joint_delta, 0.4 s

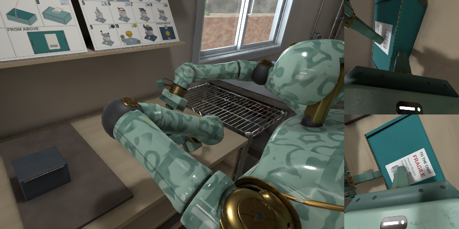R joints 122 20 -107 75 -73 69 -58, 617 -8 87, 6 50 -87, 100 -8 2, 0. L joints 120 10 -110 120 78 -108 67, 540 4 52, 81 0 -59, -59 -10 -80, 0. Torso joints 196. Base. Camera 37 471 521, 65 -59 -47, -65 -75 5

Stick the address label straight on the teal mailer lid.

R518539488600494464564501 L499501501494497504492500 T499
